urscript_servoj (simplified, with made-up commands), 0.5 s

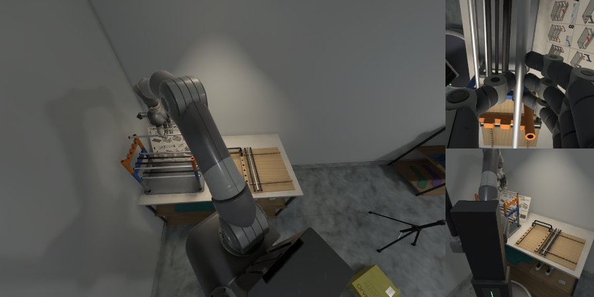R joints 1 42 7 74 -27 77 14, 719 32 433, 0 0 -100, 87 -49 0, 7, tips 0 -16 176, 30 14 178, 0 14 178, -30 14 178. Torso joints 915. Base. Head -35 50. Camera 4 113 1059, 52 -36 -77, -57 -82 0
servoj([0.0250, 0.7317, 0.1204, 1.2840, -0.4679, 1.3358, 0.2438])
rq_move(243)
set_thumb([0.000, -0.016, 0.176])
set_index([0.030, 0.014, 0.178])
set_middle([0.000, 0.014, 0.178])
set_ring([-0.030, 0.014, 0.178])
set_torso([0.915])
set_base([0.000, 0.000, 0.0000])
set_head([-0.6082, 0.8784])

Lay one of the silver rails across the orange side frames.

servoj([0.0022, 0.7557, 0.1132, 1.2472, -0.4623, 1.3460, 0.2921])
rq_move(255)
set_thumb([0.000, -0.001, 0.170])
set_index([0.030, 0.006, 0.174])
set_middle([0.000, 0.007, 0.175])
set_ring([-0.030, 0.006, 0.175])
set_base([0.000, 0.000, -0.0003])
